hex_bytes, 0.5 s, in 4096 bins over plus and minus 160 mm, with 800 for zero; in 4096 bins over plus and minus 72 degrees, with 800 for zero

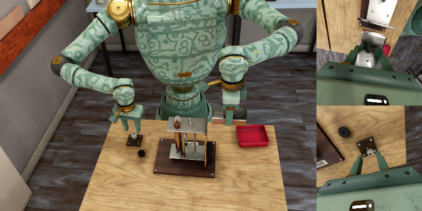R -191 892 856, 1 100 0, -95 1 30, 41. L 162 703 707, 0 100 0, 16 0 99, 58. Camera 955, -6 67 74, 100 10 0

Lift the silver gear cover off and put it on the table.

79585F7FC7FA80581FA0E5FC7DFCF4800800800847
